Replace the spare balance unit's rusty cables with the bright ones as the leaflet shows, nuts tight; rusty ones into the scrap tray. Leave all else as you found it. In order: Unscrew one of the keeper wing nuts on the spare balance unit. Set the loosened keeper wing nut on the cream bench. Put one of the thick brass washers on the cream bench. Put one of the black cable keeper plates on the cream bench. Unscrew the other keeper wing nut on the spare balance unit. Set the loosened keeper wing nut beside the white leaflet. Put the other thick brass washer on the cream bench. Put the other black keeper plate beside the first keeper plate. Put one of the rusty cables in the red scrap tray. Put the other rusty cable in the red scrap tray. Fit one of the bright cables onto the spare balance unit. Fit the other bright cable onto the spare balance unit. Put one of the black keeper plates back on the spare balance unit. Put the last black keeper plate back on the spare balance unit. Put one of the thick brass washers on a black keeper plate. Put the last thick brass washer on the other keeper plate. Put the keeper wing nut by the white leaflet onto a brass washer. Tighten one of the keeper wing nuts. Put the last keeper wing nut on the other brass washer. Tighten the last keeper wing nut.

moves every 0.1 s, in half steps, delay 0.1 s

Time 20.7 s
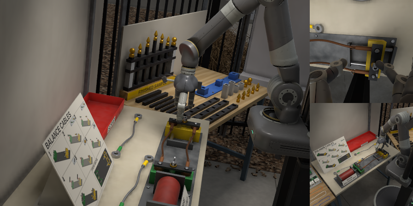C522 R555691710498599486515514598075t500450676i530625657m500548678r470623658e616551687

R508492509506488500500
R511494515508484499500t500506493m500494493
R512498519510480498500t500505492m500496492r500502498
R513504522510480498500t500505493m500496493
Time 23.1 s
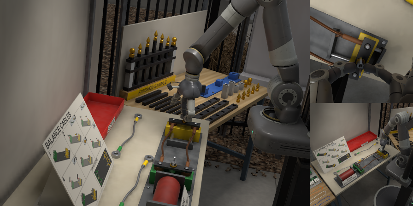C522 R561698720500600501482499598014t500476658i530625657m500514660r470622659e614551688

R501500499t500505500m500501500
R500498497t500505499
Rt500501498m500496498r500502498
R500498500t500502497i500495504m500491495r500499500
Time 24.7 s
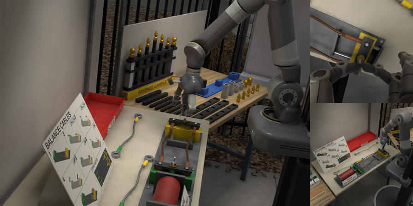C522 R561692720500600502482498598010t500480659i530600674m500513660r470606671e620550687

Ri500498500r500496502
R500500503i500498501r500499500
R504506517500504500500
R506514535501508501500i500497501r500498501
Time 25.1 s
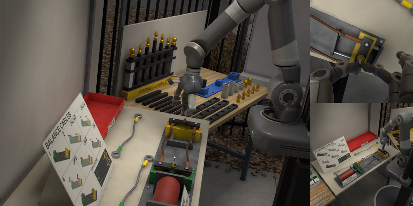C522 R561692720500600502482498598010t500480659i530597675m500513660r470602674e620550687

R509522553501512501500i500498501r500496502
R511528566503516500500
R512534583506518500500
R516538594506522500500i500499500r500497501
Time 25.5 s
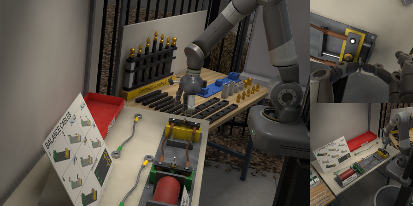C522 R563696731500600503491497600010t500480659i530595676m500513660r470599675e613552690

R517540601506524502500
R519542599506522502500
R515546583506518500500r500498501
R509552562506514500500
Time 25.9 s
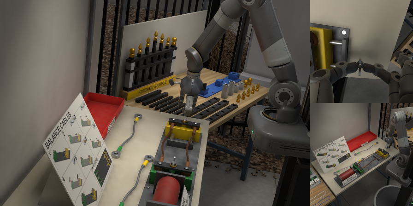C522 R566706753501600506508494599010t500480659i530594676m500513660r470596676e602559700

R505552534
R502546510501502501500
R500530500
R499518499
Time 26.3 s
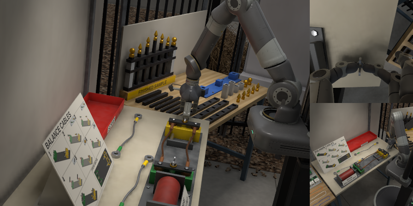C522 R568716762502600508515492599010t500480659i530594676m500513660r470595676e594566709

hold
R500502500
hold
hold
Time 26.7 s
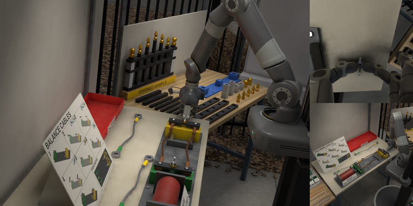C522 R567720762501600508515491599010t500480659i530594676m500513660r470595677e593567710

Rt500504498m500494497
Rt500501500m500499500
Rt500498500m500501500
Rt500497500m500503500
Rt500495500m500505500
Rt500490500i500513494m500512500r500512493
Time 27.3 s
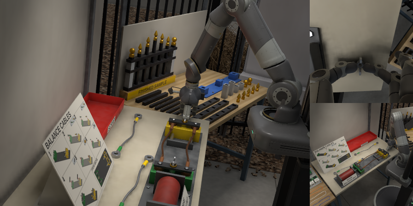C522 R567720762501600508515491599012t500479659i530594676m500514660r470595677e593567710

Rt500486501i500520489m500517500r500517491
Rt500490500i500523486r500520488
Rr500516489
Ri500512491r500513490
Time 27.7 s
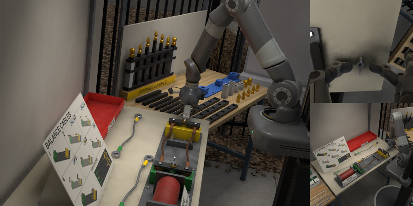C522 R567720762501600508515491599040t500466659i530615665m500530661r470612667e593567710

Ri500507494r500509492
Rt500500499r500506495
hold
Ri500502498
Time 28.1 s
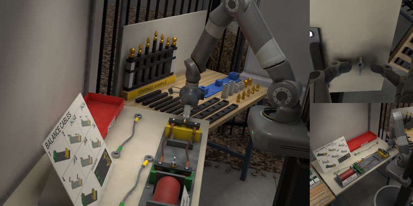C522 R567720762501600508515491599043t500465658i530624658m500532661r470624657e593567710

Ri500501499
hold
R500488500
R500468500
R499446489500498500500
R495432472500490500500
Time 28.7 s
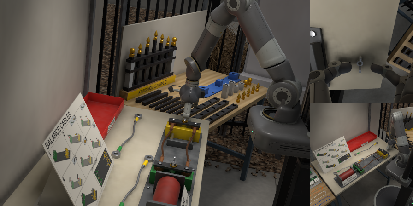C522 R567716762501600509515491598043t500466658i530624657m500532661r470624657e594565708

R491432444499480499500
R485444409499468499500
R482454388499460499500
R482458385496460499500
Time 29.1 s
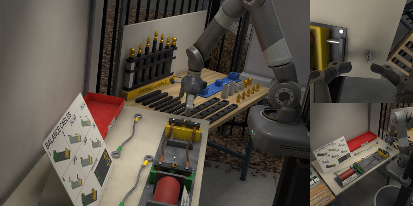C522 R565702749499600508500492600043t500466658i530624657m500532661r470624657e606556696

R484464398494464498500
R486472416497468497500
R489478434499476499500
R491484452496484499500
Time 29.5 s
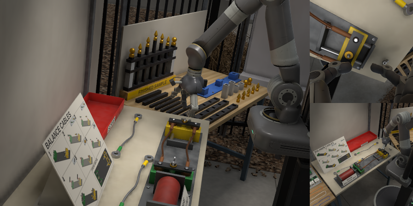C522 R562694727498600507472493596043t500466658i530624657m500532661r470624657e618550688

R494490473496490499500
hold
R500500497
hold
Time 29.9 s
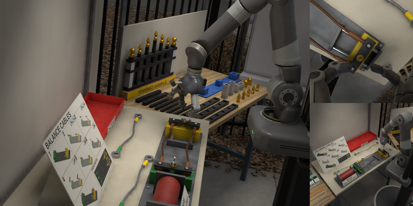C522 R561691720498600505464495593043t500466658i530624657m500532661r470624657e622549686

hold
R500512500t500506500m500494499
R500526500
R500534500t500506500
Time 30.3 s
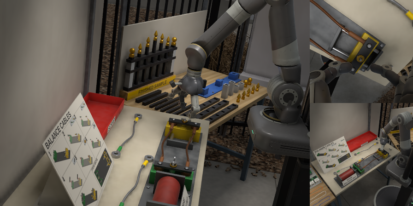C522 R561693720498600505464495593039t500468658i530624657m500530660r470624657e620549686

R500536500t500504500m500495500
R500530500t500503500m500495500
R500524500
R501514499t500503500m500495500
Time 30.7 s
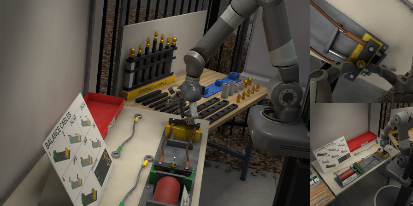C522 R561700720498600505464495593028t500472658i530624657m500524660r470624657e613552687

R500506500t500503500m500495500
Rt500504500m500495500
Rt500504500m500495500
Rt500504499m500495500
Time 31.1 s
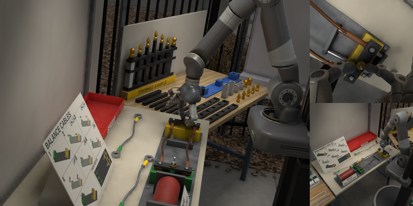C522 R561702720498600505464495593019t500475658i530624657m500518660r470624657e612552687

Rt500504499m500495500
R503498500t500504500m500501500
Rt500502498i500499501m500496497r500499501
R500498500t500504497i500493506m500491495r500493506
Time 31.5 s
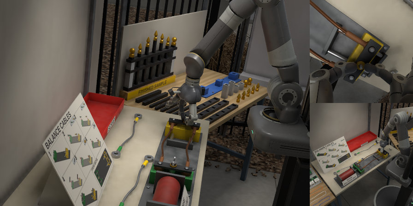C522 R561702720498600505464495593015t500478659i530624657m500517661r470624657e612552687

Rt500506496m500486493
R500498500i500492506r500492506
R501498499t500508496i500492506m500486493r500492506
R501496499i500492506r500492506
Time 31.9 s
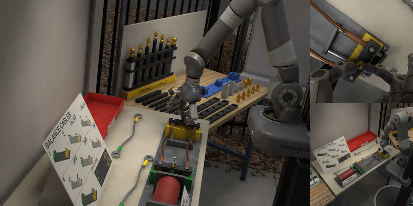C522 R561701720498600505464495593015t500478658i530616664m500516660r470616664e612552687

Ri500492505r500492505
R500492500i500492505r500492505
R500486500i500492505r500492505
R500480500i500492505r500492505
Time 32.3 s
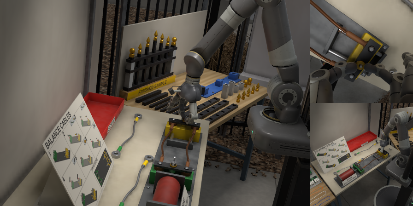C522 R561700720498600505464495593015t500478658i530608669m500516661r470608669e613552687

R500478500i500492505r500492505
R500480500
R500484500
hold
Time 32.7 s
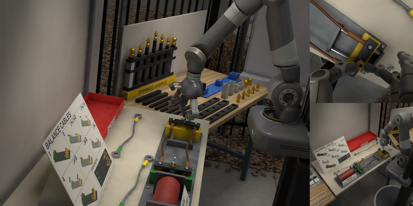C522 R561696720498600505464495593015t500478658i530599675m500516661r470599675e617550687

R500498500
hold
hold
R496482502500502500500
R488468505500506500500
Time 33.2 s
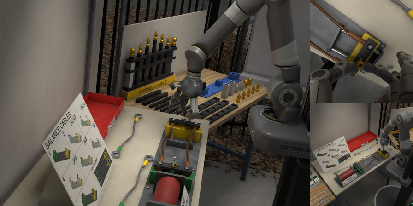C522 R561695720498600505464495593015t500478658i530598676m500516661r470598676e618550687

R467480516503518500500
R444502528503530500500
R423524533503540500500
R416542538503544500500
